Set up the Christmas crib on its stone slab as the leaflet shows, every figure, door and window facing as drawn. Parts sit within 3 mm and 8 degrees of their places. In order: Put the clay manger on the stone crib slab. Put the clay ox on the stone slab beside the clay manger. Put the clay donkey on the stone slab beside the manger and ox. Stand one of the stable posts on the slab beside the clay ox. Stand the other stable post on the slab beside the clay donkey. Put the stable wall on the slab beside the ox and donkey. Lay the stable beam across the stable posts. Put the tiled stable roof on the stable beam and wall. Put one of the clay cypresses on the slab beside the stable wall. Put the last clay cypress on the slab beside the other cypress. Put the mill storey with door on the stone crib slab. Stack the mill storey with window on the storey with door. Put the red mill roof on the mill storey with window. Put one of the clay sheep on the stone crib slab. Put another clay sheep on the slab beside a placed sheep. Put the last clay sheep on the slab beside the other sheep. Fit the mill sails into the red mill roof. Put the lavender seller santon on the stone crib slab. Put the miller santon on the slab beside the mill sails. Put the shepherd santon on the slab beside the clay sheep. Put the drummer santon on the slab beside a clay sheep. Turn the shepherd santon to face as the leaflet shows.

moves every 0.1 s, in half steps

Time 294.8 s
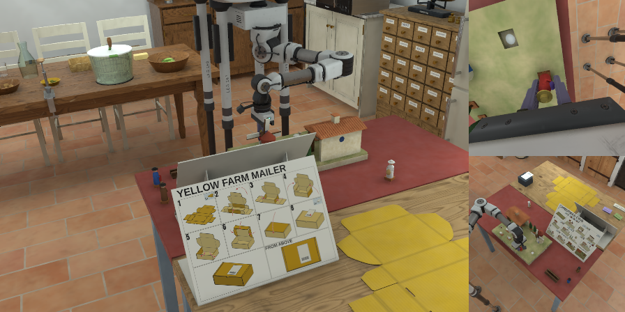C527 R516697665500600500462500592028e598635704

R502508499
hold
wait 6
R500504500500500500515
hold
hold
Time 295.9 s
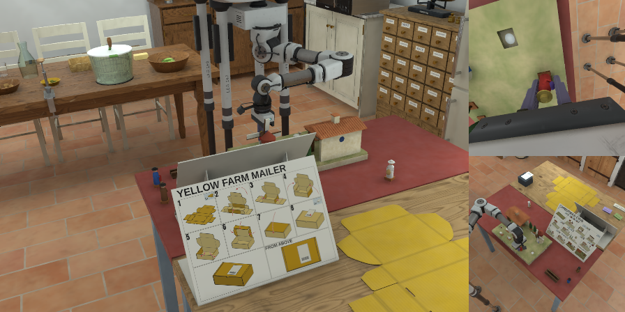C527 R516698665500600500462500592033e598635704

hold
hold
hold
R500488500
R500470500
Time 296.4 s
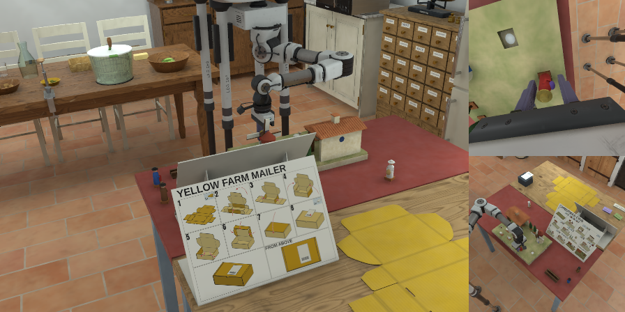C527 R516696665500600500462500592043e598635705

R500448500e503480501
R500432500e502476499
R501418497
R501406497
R500400500
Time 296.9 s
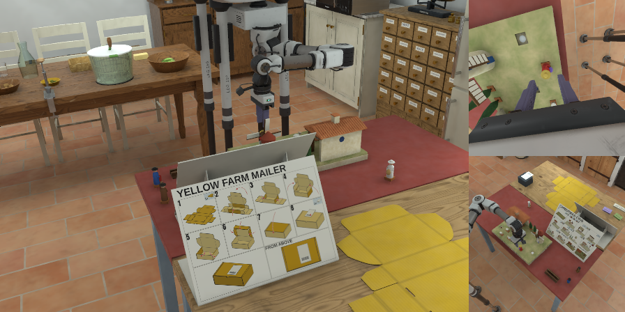C527 R516676665500600500462500592043e598627704

R500398500
R510404506
R524418515e513440532
R534456525501500502500e524450549
R539506531
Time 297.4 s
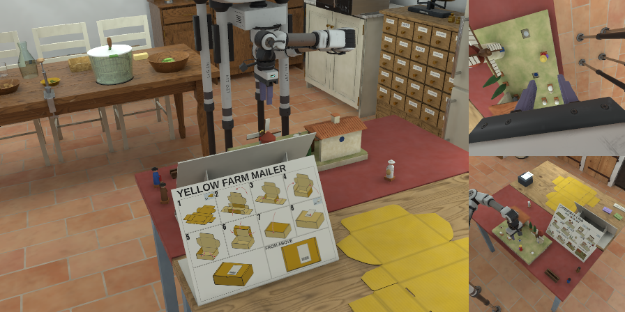C527 R522657669499600500462500593043e600612710

R536540528
R524548519
R513534511
R505516504
hold
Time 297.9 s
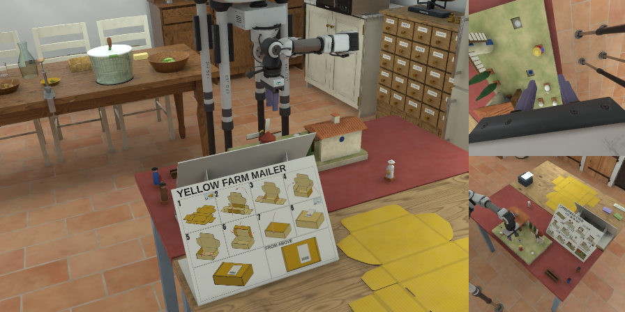C527 R526665672499600500462500593043e605617717

hold
hold
B504498500
B515492500
B530485500
B542479501
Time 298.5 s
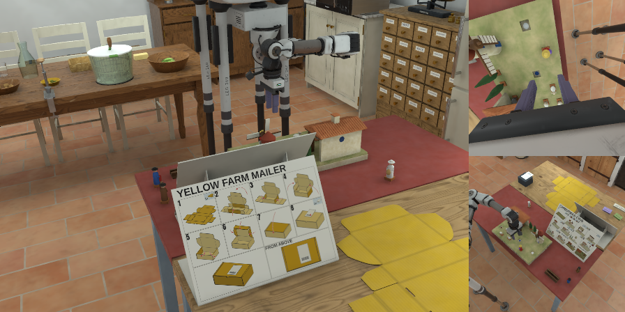C527 R526665664499600500462500593043e604617710

B546477501
B542479501
B530484500
B515492500
hold
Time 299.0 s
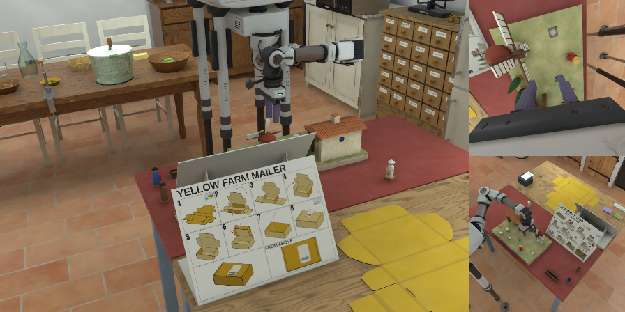C527 R525666645499600501462499592043e603617690

hold
hold
hold
hold
hold
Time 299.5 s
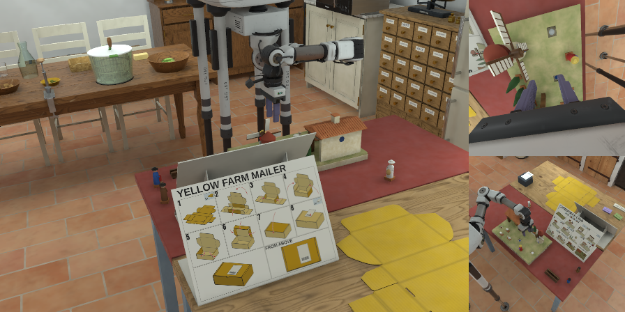C527 R525665646499600500462499592043e603617691

R505482497
R517468493
R542470482500498500500
R570484469500494500500
R587494460500492500500
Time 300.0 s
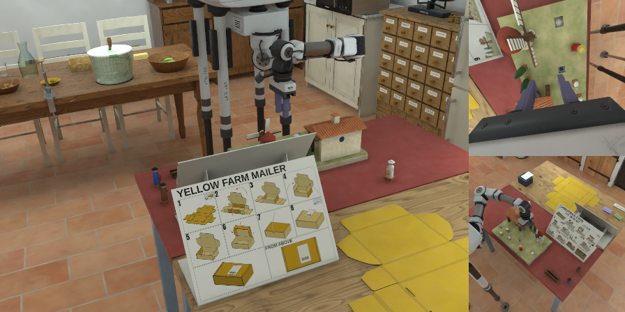C527 R536660641499600500459499591043e606616695

R595498458500492500500
R600500458499492498500
R600500458499490498500e511492533
R599500456499488498500e504470529
R599500456499488498500
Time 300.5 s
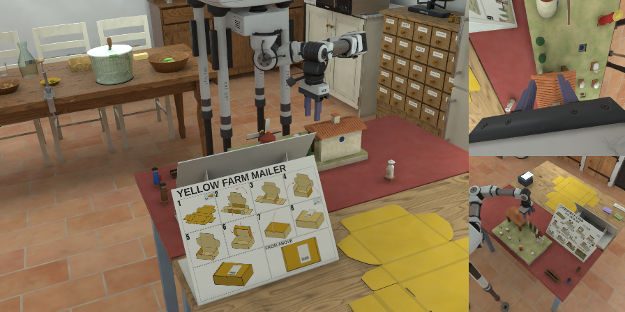C527 R561660629499600500451499587043e609615704

R599498456499488498500
R599500456500488500500
R597500457499488498500
R597500457499488498500
R596498455499488498500
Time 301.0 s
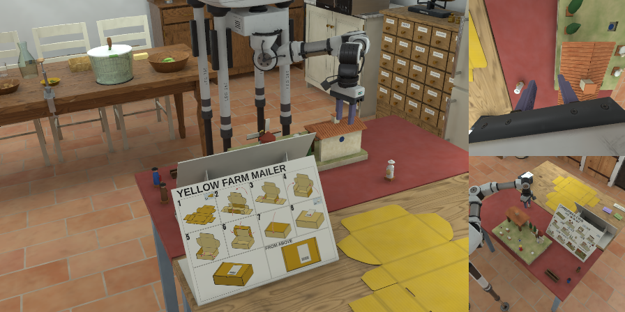C527 R587659618499600500442499582043e610615705

R598500454499488498500
R599504456499490498500
R597510457499490498500
R594522456499490498500
R588536457499492498500
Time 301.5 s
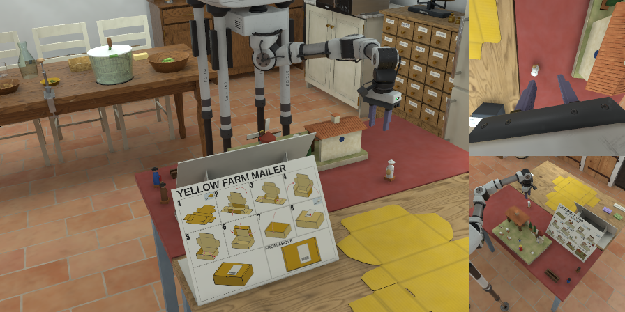C527 R613662606499600500435499576043e607616697

R574560465499494498500
R557578474
R530588484
R510584493499500498500
R499572498
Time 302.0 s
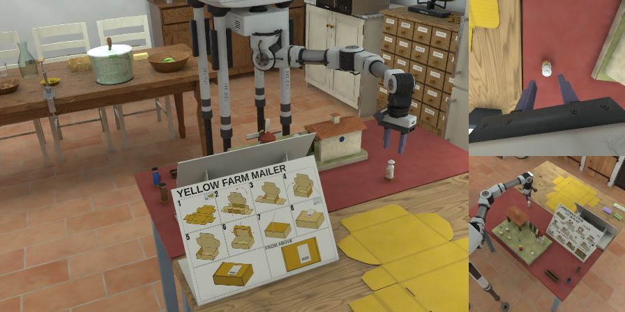C527 R623682602500600500433500574043e604626690

R497554499
R499528498
R500510500
R500500500
hold
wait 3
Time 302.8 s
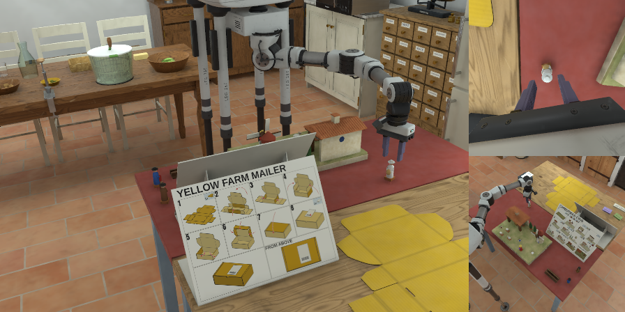C527 R623687601500600499433500574043e605629690

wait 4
R501500502
hold
hold
hold
R498526501
R499552503
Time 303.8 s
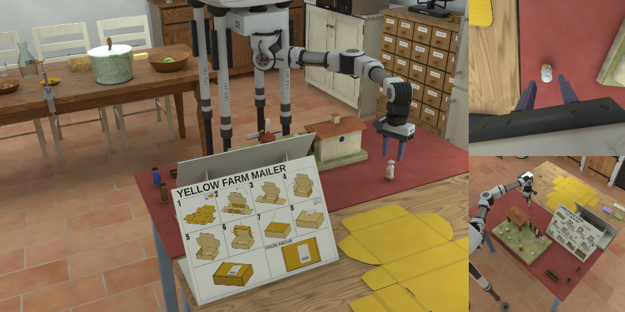C527 R623689602500600499433500574043e605630691

R499562503
R500554500
R500542500
R500532500
R500516500
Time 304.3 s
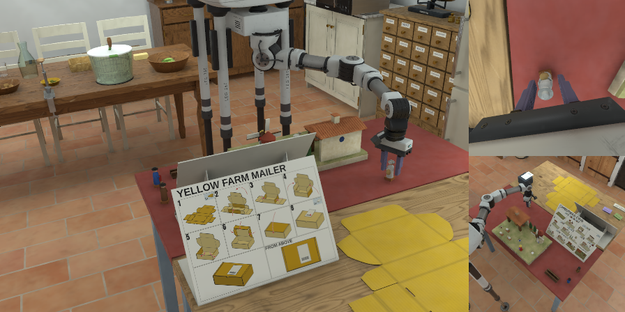C527 R623702602500600500433500574043e605637691

hold
hold
R500500500500500500460
R500500500500500500460
R500500500500500500460
R500500500500500500461
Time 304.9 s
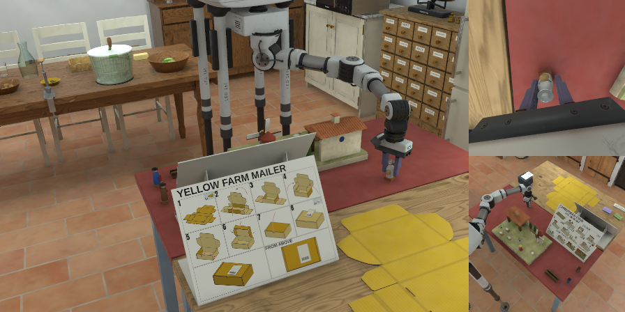C527 R623702602500600499433500574025e605637691

hold
hold
hold
R500494500
R500486500
R500476500
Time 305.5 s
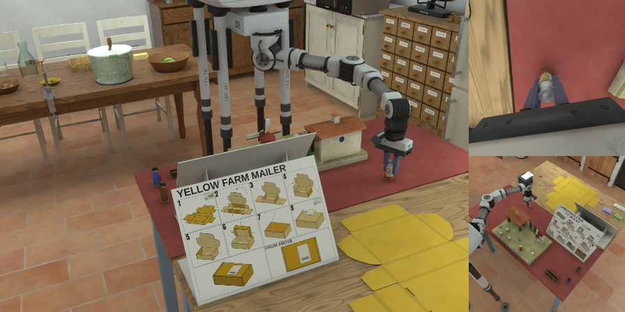C527 R623701602500600499433500574022e605636691

R500472500
R500480500
hold
hold
R500480500
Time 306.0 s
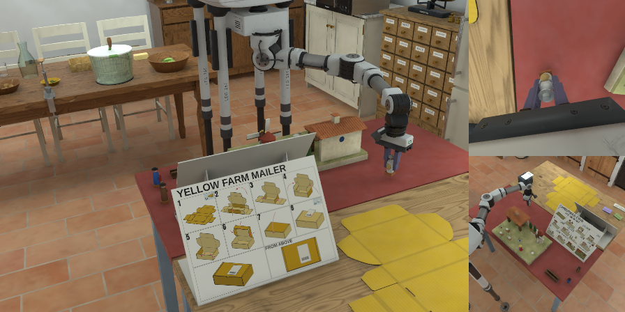C527 R623697602500600500433500574022e605634691

R500454500
R496428502500504500500
R488414504501510502500
R468410513500520500500
R446414522500530500500
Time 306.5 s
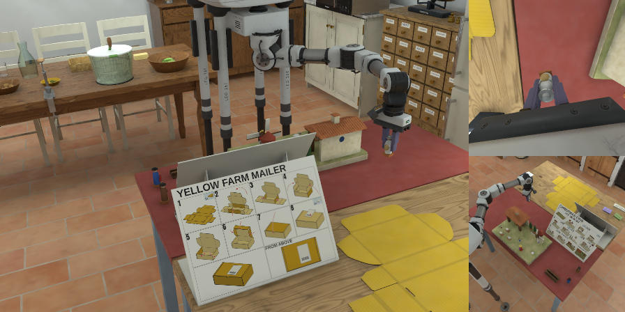C527 R618677604500600499441501581022e606625693

R427428533500540500500
R413442537501544502500e514478534
R405458539501550502500
R402468541501552502500
R397474542503556501500
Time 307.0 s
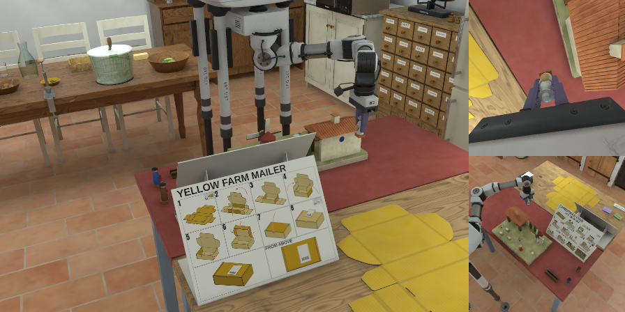C527 R595664614500600499480501598022e609619702

R397474542503558501500
R397476542501560502500
R397478542501562502500
R396478538501562502500
R395476536501562502500e492476489
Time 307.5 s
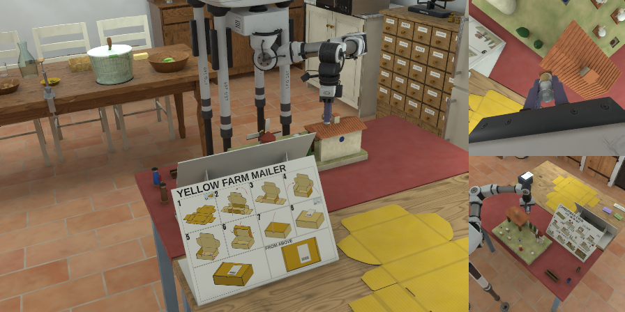C527 R568658625500600500535500594022e610616704

R395476536500560500500e486460487
R395478536500560500500e483468477
R394478534501558502500
R394478532503554501500
R394478532503550501500
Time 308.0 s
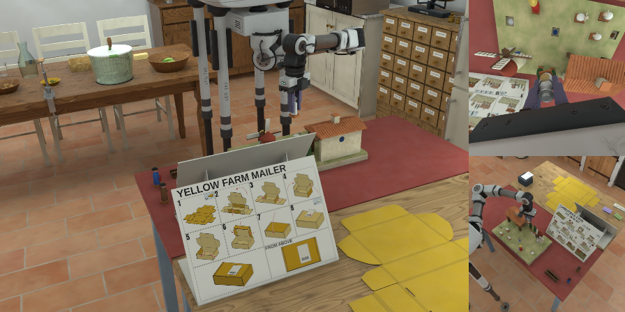C527 R541653634501600500577499564022e605609697

R394478530501546502500
R394480530501540502500
R394484530501534502500
R394496530500524500500
R396512531500514500500
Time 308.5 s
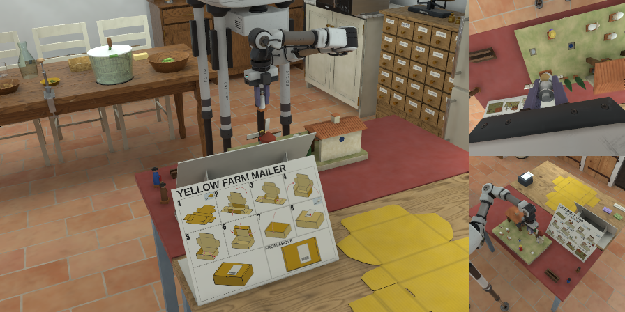C527 R513649642501600501592499538022e595605682

R411544525
R433572518
R463596511
R487606505
R498610501
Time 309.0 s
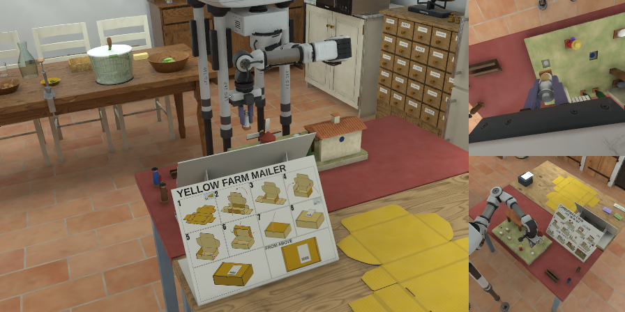C527 R501671646501600501593499537022e587611671

R500606500
R500590500
R500574500
R500556500
R500540500
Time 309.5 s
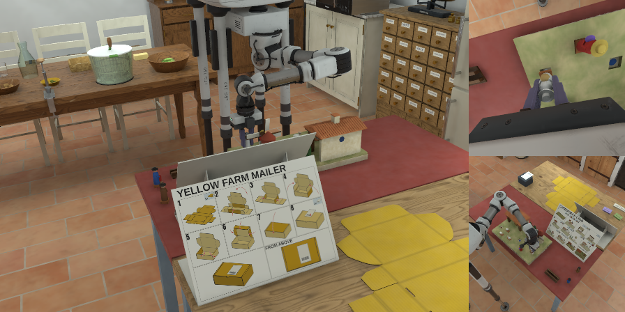C527 R501692646501600501593499537022e587621668

R500520500
R500506500
hold
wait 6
R501504497
R502508495
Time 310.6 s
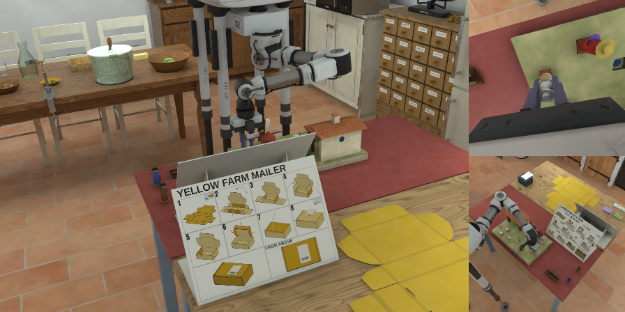C527 R501694645501600501593499537022e587623668

R501508497
R500506500
R500506500
R500508500
R500508500
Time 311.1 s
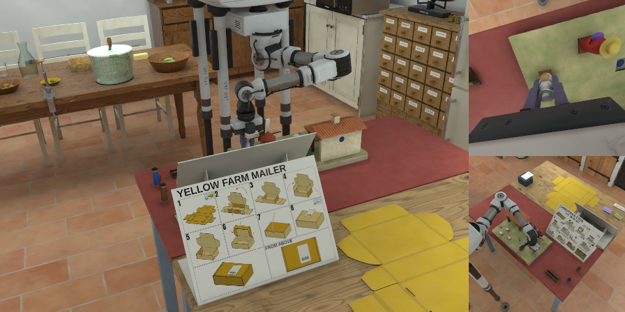C527 R501696645501600501593499537022e587624668

R500508500
R500508500
R500508500
hold
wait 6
R500502500500502500515
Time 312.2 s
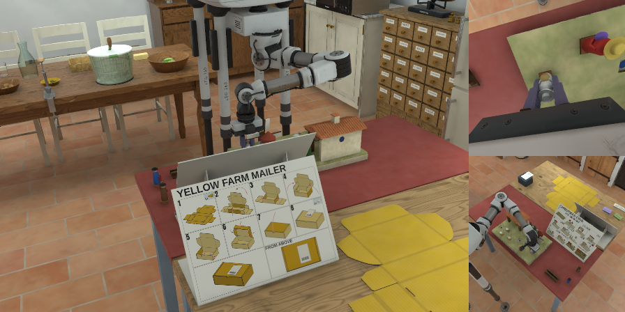C527 R501697645501600500593499537022e587624668

hold
hold
hold
hold
hold
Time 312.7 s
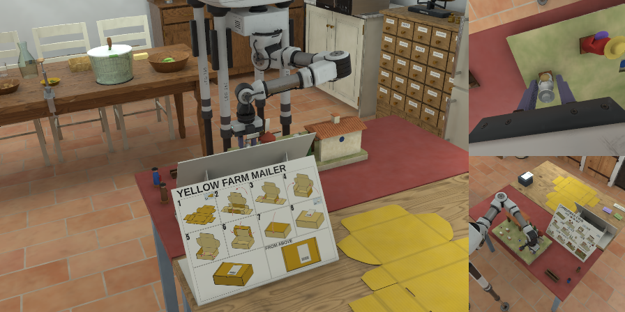C527 R501698645501600500593499537037e587625668

R500488500
R500468500
R500444500
R500424500
R501408497
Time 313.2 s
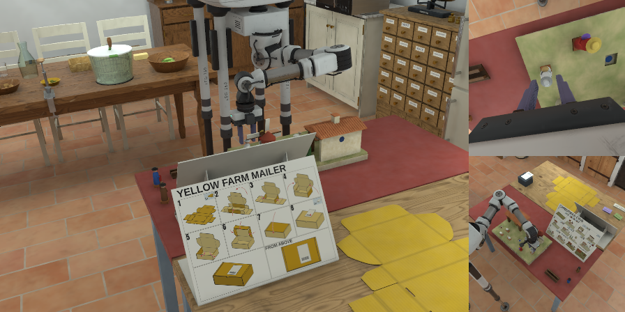C527 R501685645501600500593499537037e587619669

R499396498
R496398488
R489410472
R482448453
R476504443
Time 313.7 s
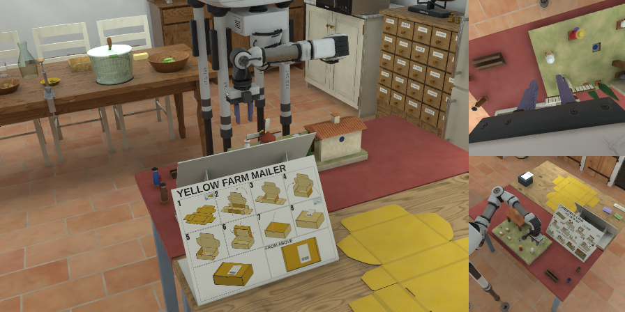C527 R498664638501600500593499537037e584608669

R478540446
R486548462
R493536479
hold
hold
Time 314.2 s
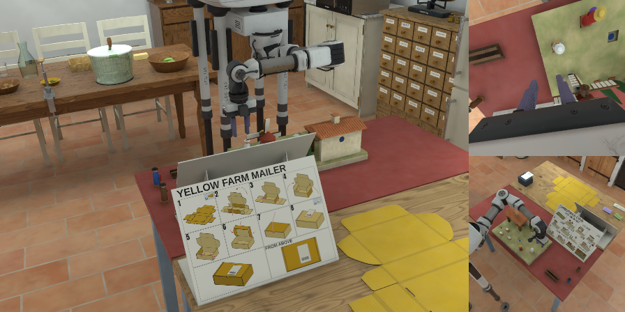C527 R495673631501600501593499537037e579613664

R500500500
hold
B499498500
B496492499
B492484497
B488476496
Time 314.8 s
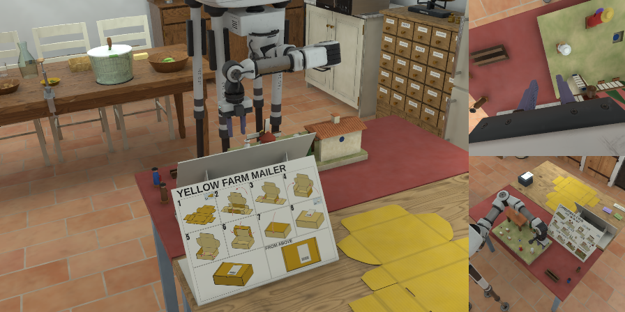C527 R490673631501600500593499536037e575613664

B485469495
B482464494
B481461493
B482462494
B483464494
